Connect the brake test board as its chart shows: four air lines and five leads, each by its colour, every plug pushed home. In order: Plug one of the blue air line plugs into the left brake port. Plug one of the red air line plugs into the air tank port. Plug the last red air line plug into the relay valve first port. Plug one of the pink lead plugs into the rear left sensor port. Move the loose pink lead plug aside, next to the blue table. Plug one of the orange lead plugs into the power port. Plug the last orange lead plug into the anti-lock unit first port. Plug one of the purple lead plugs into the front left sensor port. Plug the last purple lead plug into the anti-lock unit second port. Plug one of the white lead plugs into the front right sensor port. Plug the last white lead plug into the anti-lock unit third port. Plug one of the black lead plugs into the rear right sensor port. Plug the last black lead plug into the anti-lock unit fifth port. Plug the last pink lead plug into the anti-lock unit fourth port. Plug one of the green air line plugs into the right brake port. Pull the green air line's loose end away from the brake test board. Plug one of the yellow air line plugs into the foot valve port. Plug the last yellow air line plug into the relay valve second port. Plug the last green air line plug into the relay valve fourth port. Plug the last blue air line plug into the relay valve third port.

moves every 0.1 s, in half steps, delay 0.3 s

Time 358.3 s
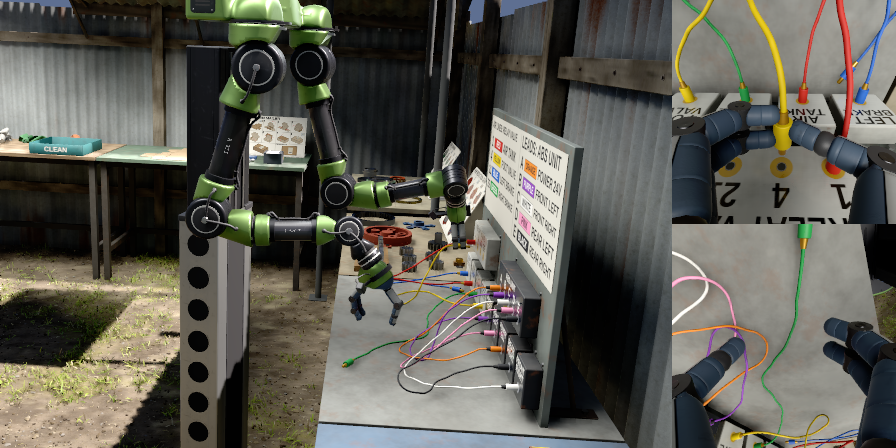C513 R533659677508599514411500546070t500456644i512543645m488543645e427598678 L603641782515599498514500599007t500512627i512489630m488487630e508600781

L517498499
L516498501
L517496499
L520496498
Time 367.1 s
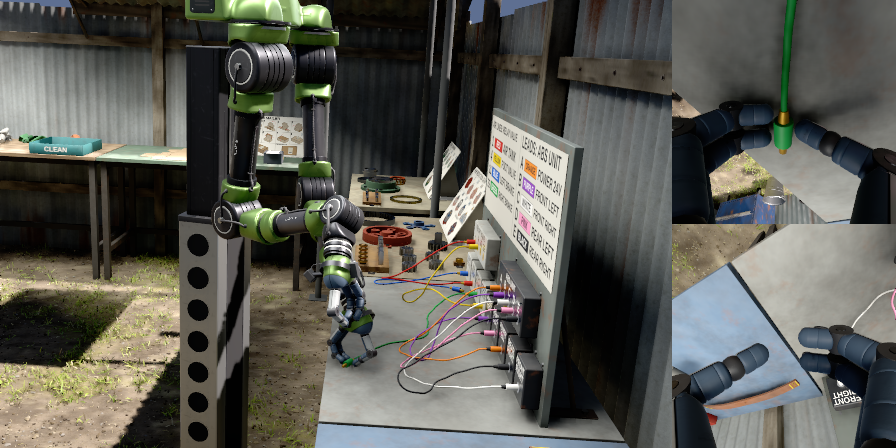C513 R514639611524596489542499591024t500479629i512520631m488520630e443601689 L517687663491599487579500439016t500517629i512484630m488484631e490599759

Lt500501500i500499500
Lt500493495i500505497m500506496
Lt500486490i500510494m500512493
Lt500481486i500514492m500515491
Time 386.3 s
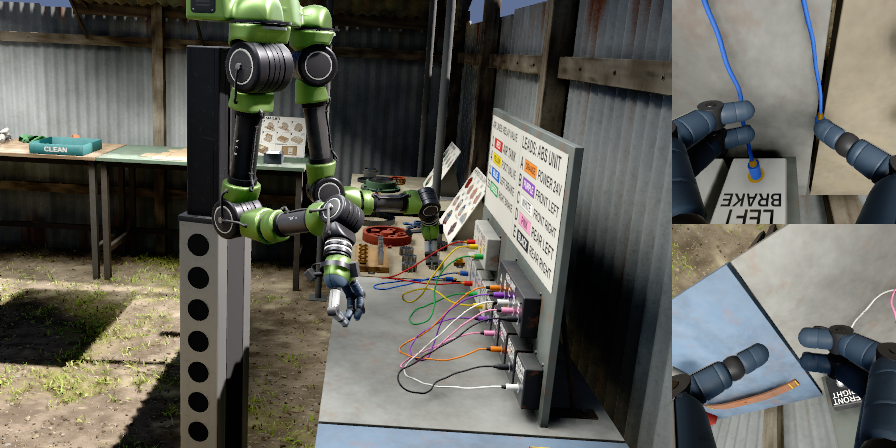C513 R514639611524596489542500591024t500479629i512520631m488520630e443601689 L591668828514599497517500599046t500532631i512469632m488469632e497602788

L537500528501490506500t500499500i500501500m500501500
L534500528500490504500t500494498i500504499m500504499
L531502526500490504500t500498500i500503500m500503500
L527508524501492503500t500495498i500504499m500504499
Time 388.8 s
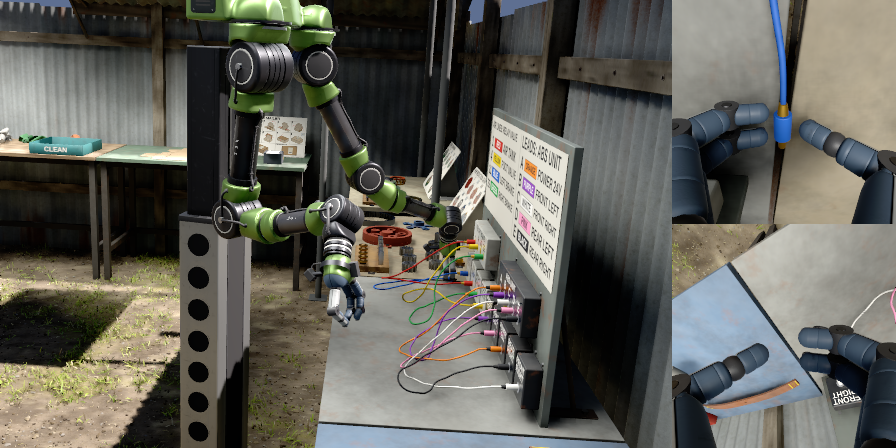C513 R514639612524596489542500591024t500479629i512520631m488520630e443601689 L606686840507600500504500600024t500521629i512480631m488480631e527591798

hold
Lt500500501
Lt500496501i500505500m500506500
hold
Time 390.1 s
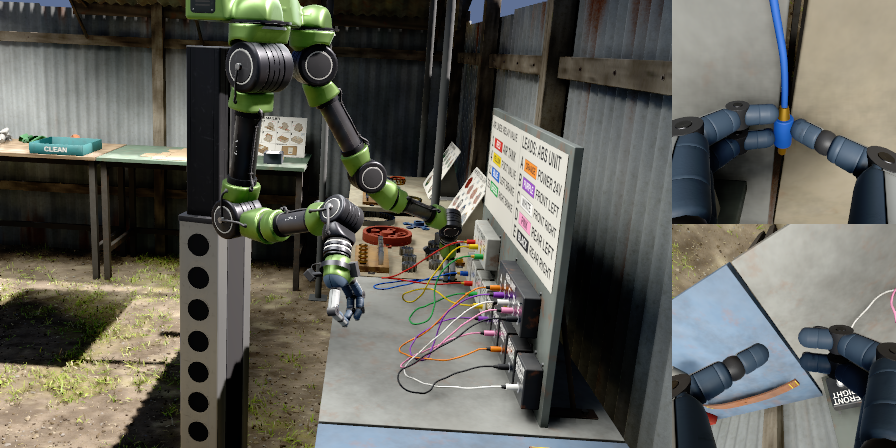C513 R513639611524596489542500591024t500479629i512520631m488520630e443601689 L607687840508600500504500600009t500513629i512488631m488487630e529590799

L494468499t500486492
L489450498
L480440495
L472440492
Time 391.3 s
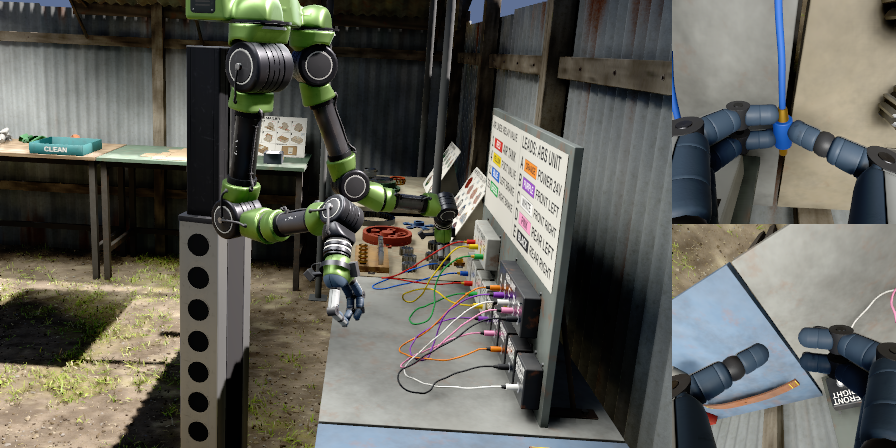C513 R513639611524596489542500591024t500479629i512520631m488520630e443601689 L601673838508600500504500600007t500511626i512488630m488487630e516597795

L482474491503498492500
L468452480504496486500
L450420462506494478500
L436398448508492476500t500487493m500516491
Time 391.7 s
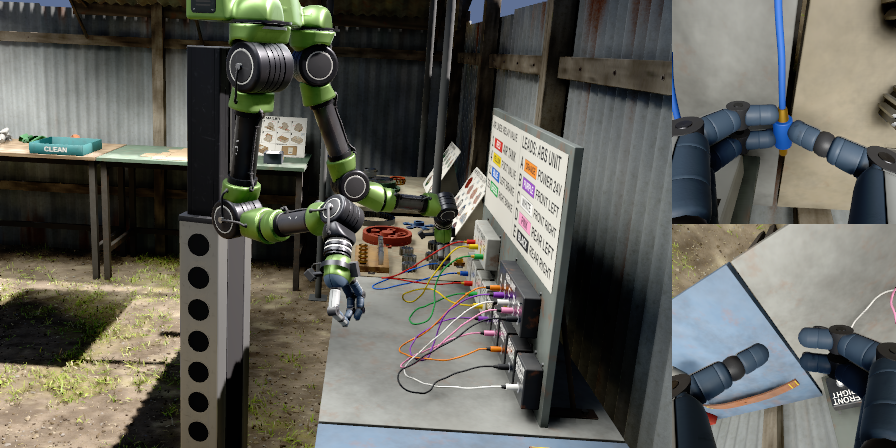C513 R514639612524596489542500591024t500479629i512520631m488520630e443601689 L601673838508600500504500600007t500511626i512488630m488487630e516597795

L430386431506494475500
L433384418504496479500
L442394400500502481500
L454406384497508486500
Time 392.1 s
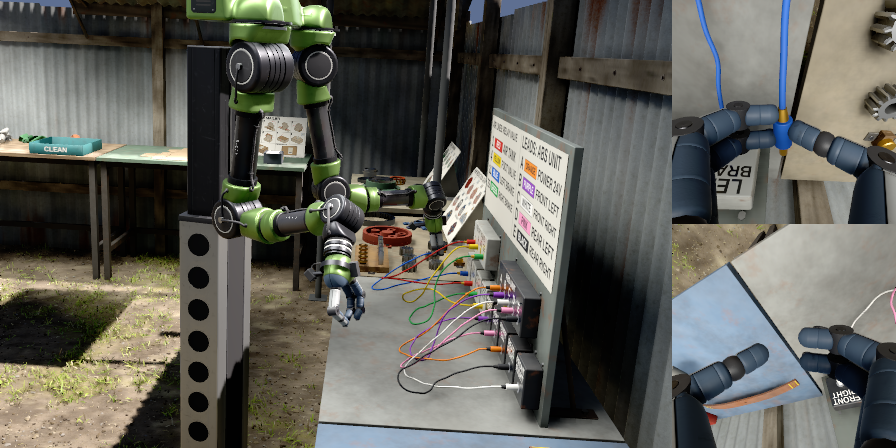C513 R514639612524596489542500591024t500479629i512520631m488520630e443601689 L593659832520598504500496600007t500512627i512488630m488488630e501601789

L466422368496516491500
L477436359495520497500
L491456351494524501500
L503474347493524507500
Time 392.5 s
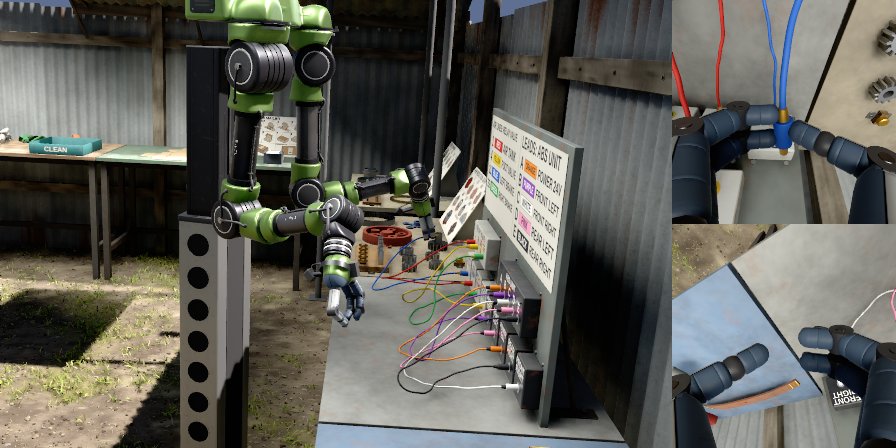C513 R513639611524596489542500591024t500479629i512520631m488520630e443601689 L584642814530595504501495600007t500512627i512488630m488488630e483603784

L522496347494522513500
L541516354496518518500
L571530382498508527500
L593536414502498532500i500516489m500515490
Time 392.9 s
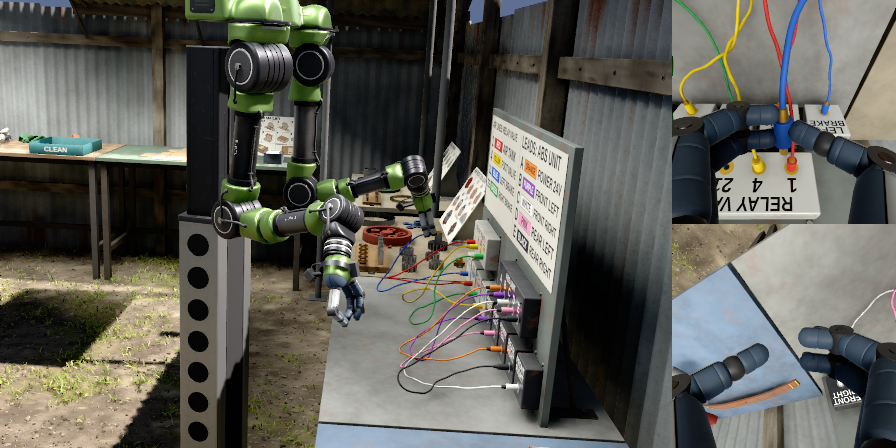C513 R513639611524596489542500591024t500479629i512520631m488520630e443601689 L582634789529596498514497599007t500512627i512488630m488488630e480603785

L596528451504492528500
L580518477503492521500
L549506493
hold
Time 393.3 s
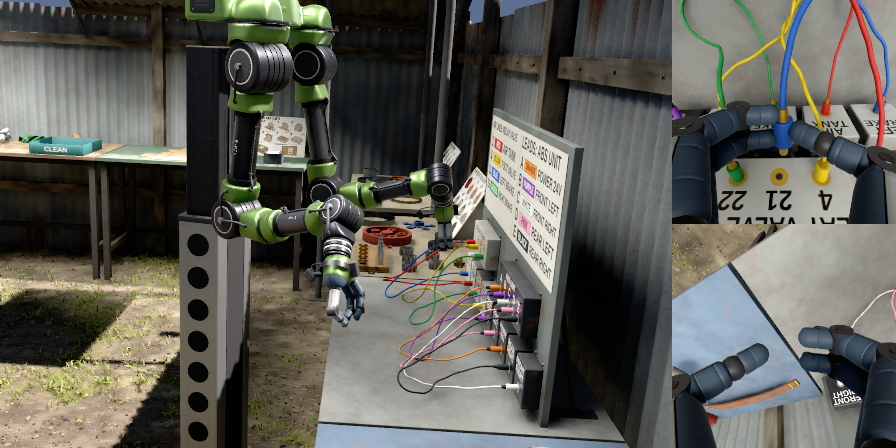C513 R513639611524596489542500591024t500479629i512520631m488520630e443601689 L594640770514599498518500598007t500512627i512488630m488488630e498602780

hold
hold
hold
L500500500t500487494i500516488
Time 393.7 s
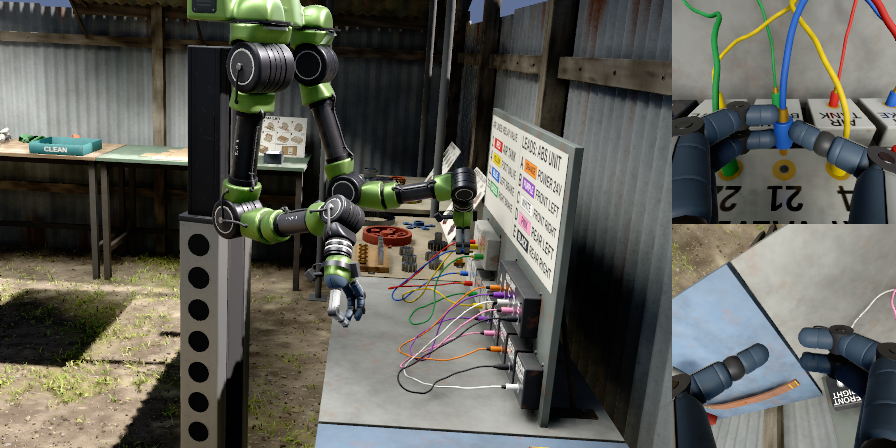C513 R514639611524596489542500591024t500479629i512520631m488520630e443601689 L603641768507600499515500599007t500512627i512488630m488488630e513598776

hold
hold
L499500502
hold
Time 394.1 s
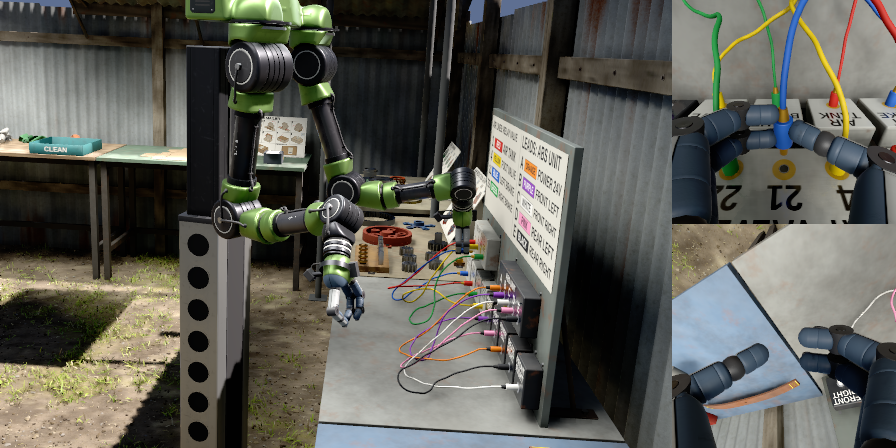C513 R513639611524596489542500591024t500479629i512520631m488520630e443601689 L602641768508600499516500599007t500512627i512488630m488488630e513598776

hold
hold
hold
L510498499
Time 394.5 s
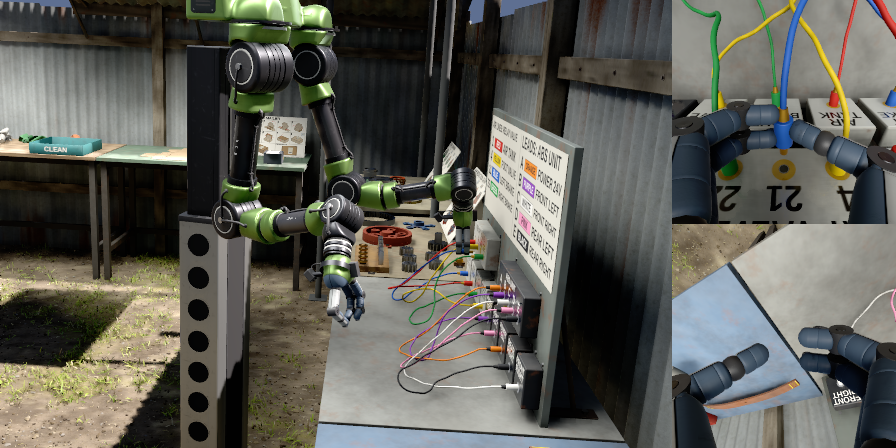C513 R513639611524596489542500591024t500479629i512520631m488520630e443601689 L603642768508600499516500599007t500512628i512488630m488488630e513598776

L517496499
L523494498
L522496499
L519498500
L519498500
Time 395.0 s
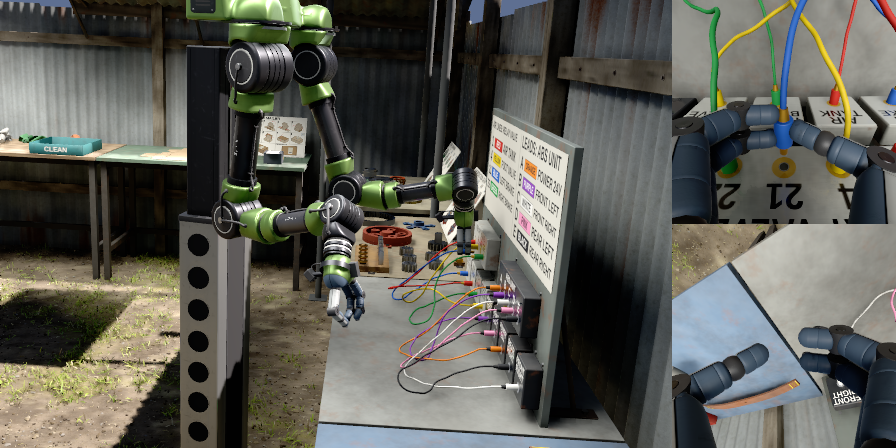C513 R513639611524596489542500591024t500479629i512520631m488520630e443601689 L604642768508600499516500599007t500512628i512488630m488488630e515597776

L517496499
L517496499
L520498498
L526498500
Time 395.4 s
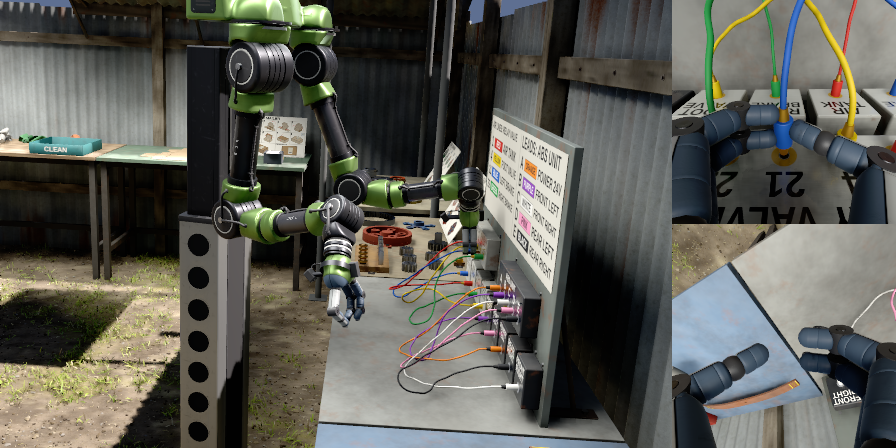C513 R514639611524596489542500591024t500479629i512520631m488520630e443601689 L608641768508600499516500599007t500512628i512488630m488488630e518596775

L528498501
L529496499499500497500
L526494500t500484488i500514492m500514492
hold
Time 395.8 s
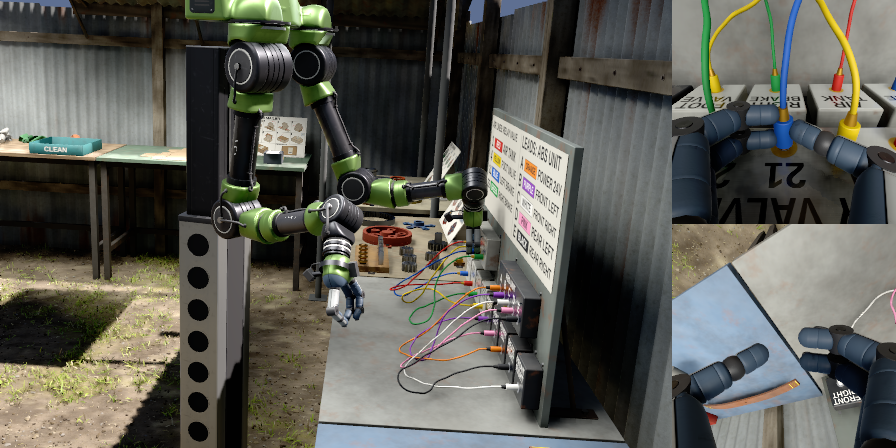C513 R513639611524596489542500591024t500479629i512520631m488520630e443601689 L610641768507600499515500599007t500512628i512488630m488488630e521595774

L519496500
L517500499
L512500500
L504498500
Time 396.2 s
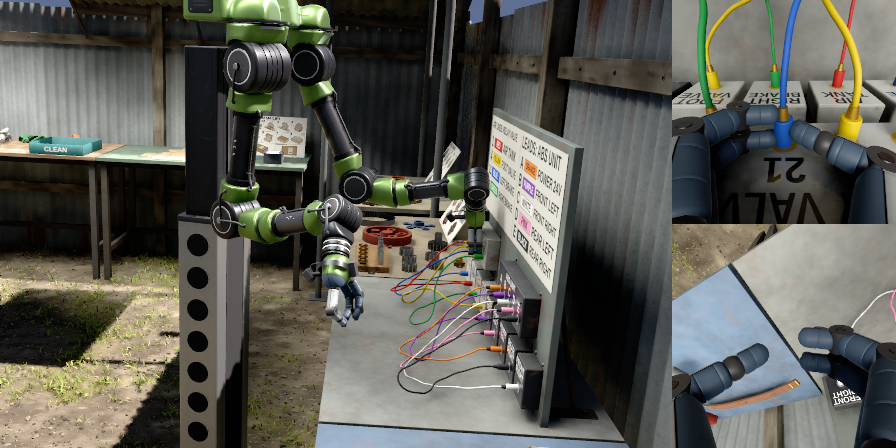C513 R513638611524596489542499591024t500479629i512520631m488520630e443601689 L612641768508600499516500599007t500512627i512488630m488488630e523594774

L500498500
L496498500
hold
hold
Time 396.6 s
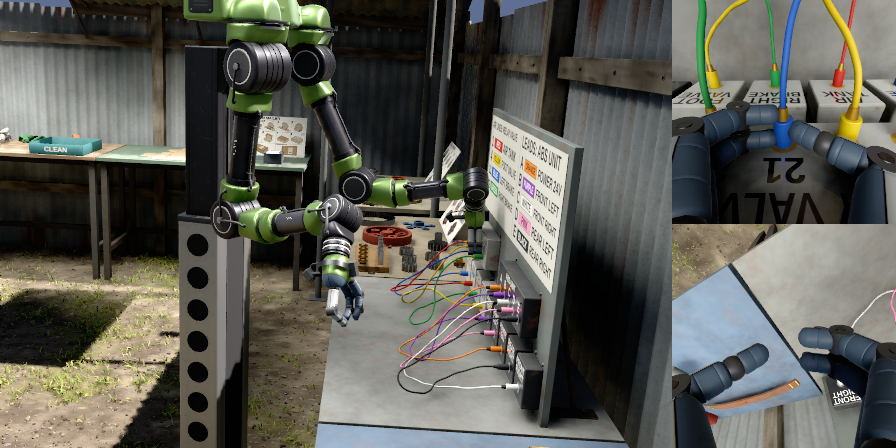C513 R513639611524596489542499591024t500479629i512520631m488520630e443601689 L612641768508600499516500599007t500512627i512488630m488488630e522594774

hold
L497498501
hold
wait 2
Lt500487491i500512493m500513493
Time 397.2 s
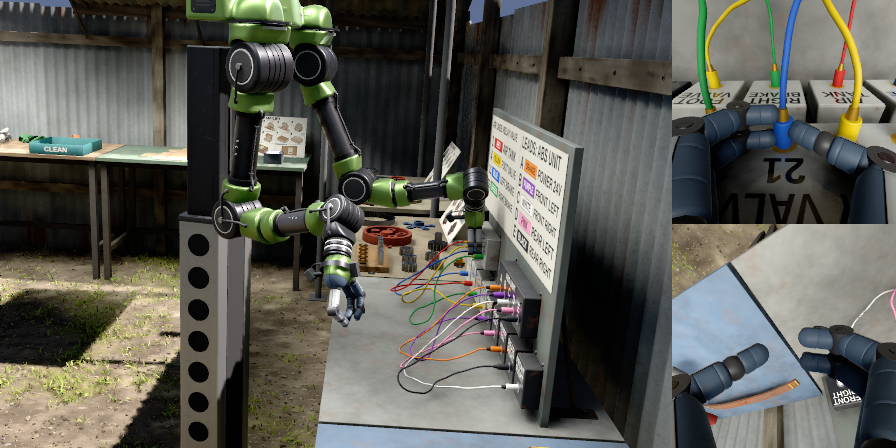C513 R514639611524596489542500591024t500479629i512520631m488520630e443601689 L611641768508600499516500599007t500512627i512488630m488488630e521595774

Lt500494496i500505497m500506497
Lt500501500i500499500m500500501
Lt500502500i500498500m500498500
Lt500503500i500497500m500497500
Lt500503500i500496500m500496500
Lt500506501i500494500m500494500
hold
Lt500504502m500497500
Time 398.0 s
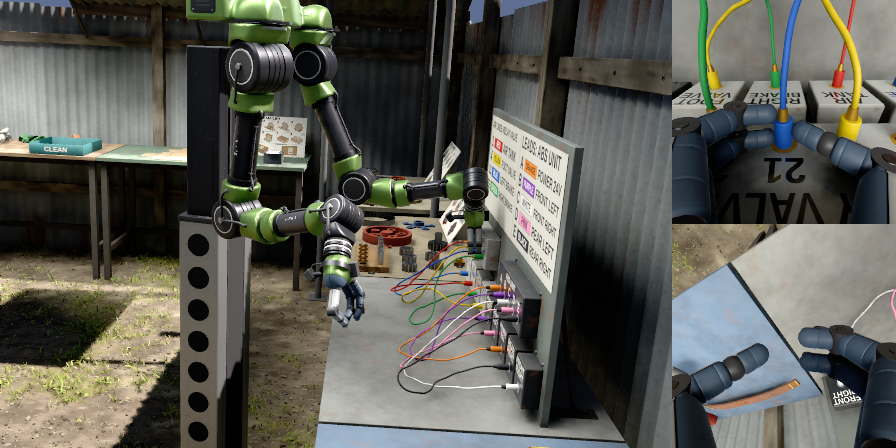C513 R513639611524596489542500591024t500479629i512520631m488520630e443601689 L611641768508600499516500599013t500515627i512486631m488485631e521595774

L497498501
hold
L483486504
L466472509
L444460526499498497500
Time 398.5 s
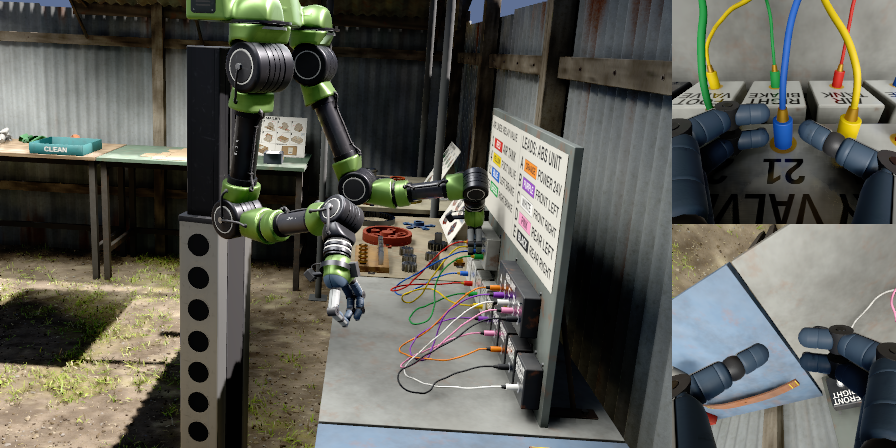C513 R513639611524596489542500591024t500479629i512520631m488520630e443601689 L611641768508600499515500599023t500521629i512480631m488481631e521595774

L428454545499498494500
L417452566498496492500
L413454580499496490500
L411456591499496490500
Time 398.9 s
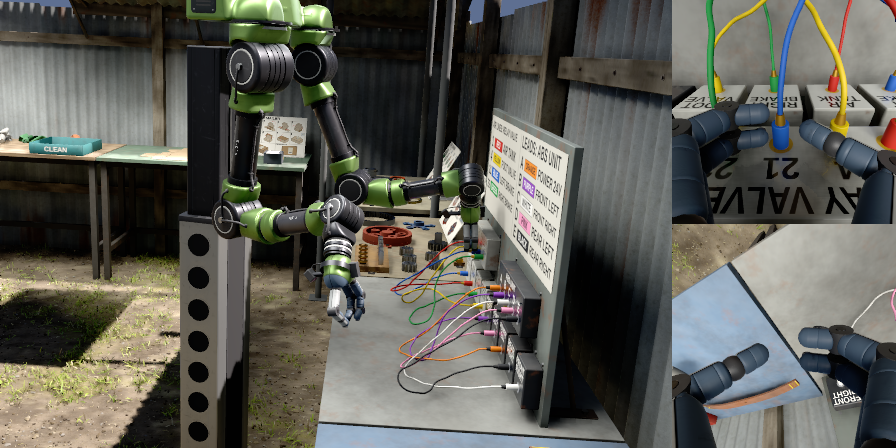C513 R514639611524596489542500591024t500479629i512520631m488520630e443601689 L607637769509600499515500599024t500521629i512480631m488480631e517596775

L412460596499496490500
L412460603500496488500
L411462605500494488500
L413462606500494488500
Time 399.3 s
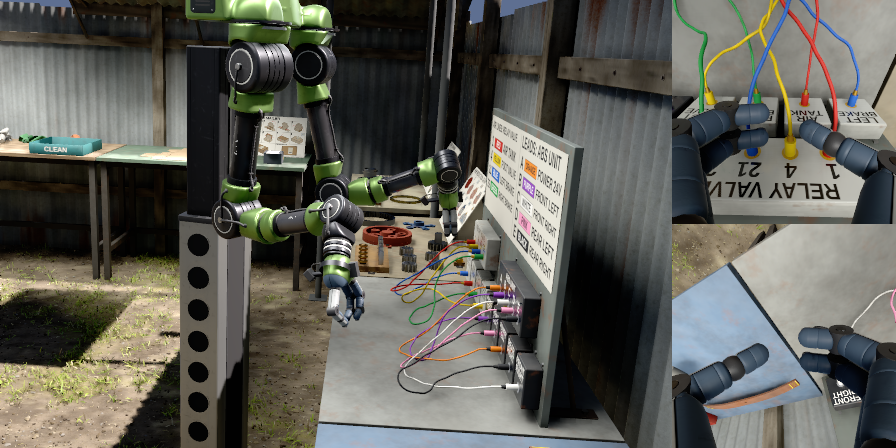C513 R513639611524596489542500591024t500479629i512520631m488520630e443601689 L593630782514599498513500599024t500521629i512480631m488480631e502601781

L415464603499496490500
L427470587501496491500
L443476568
L465486542502498497500
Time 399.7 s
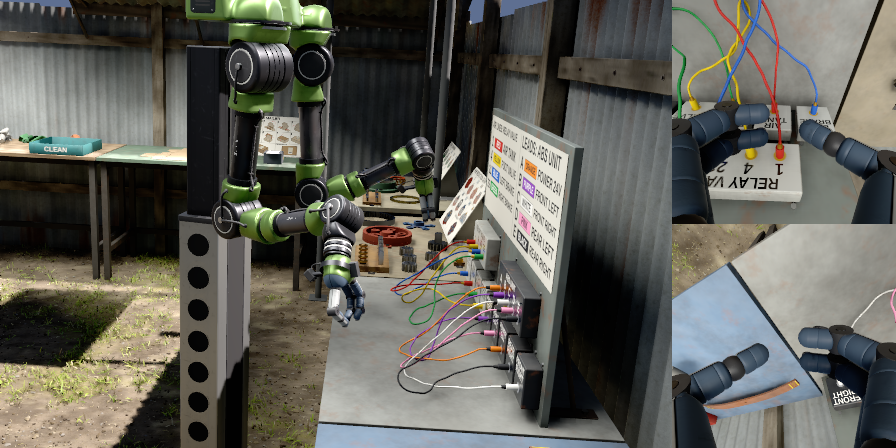C513 R513639611524596489542500591024t500479629i512520631m488520630e443601689 L578623800521598497510500599024t500521629i512480631m488480631e486603785

L482492522
L493498507501500498500
hold
hold
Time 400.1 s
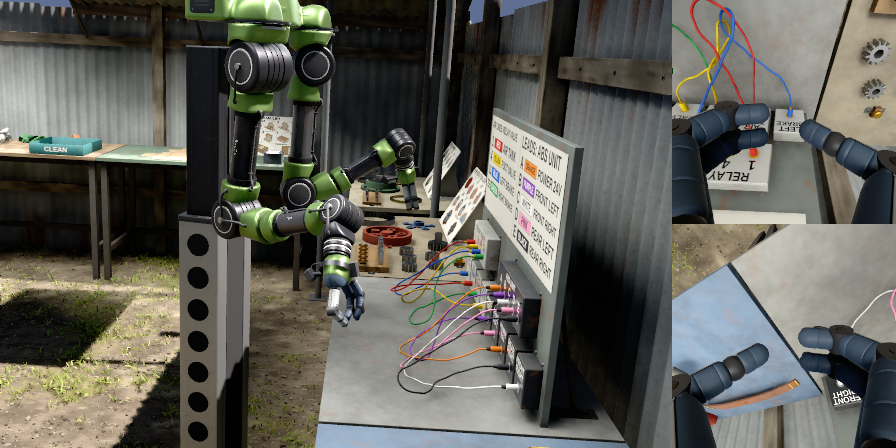C513 R513639611524596489542500591024t500479629i512520631m488520630e443601689 L568619812525597498509500600024t500521629i512480631m488480631e476602783

hold
hold
hold
hold
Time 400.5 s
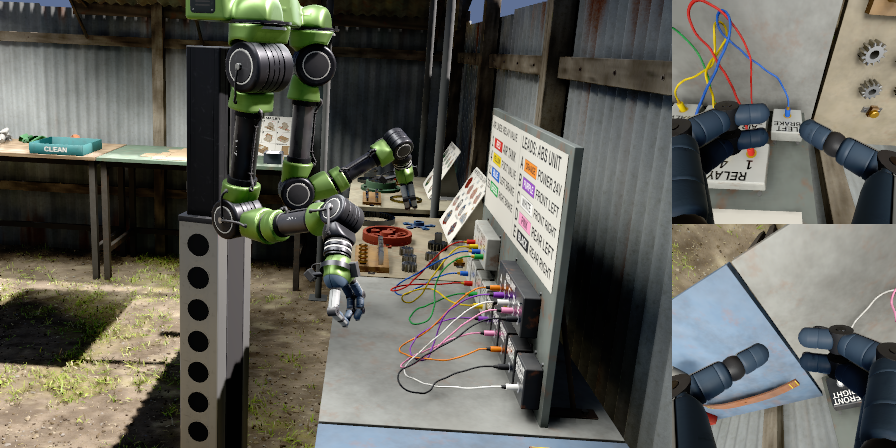C513 R514639611524596489542500591024t500479629i512520631m488520630e443601689 L568618813526597498509500600024t500521629i512480631m488480631e475602783

hold
hold
hold
hold
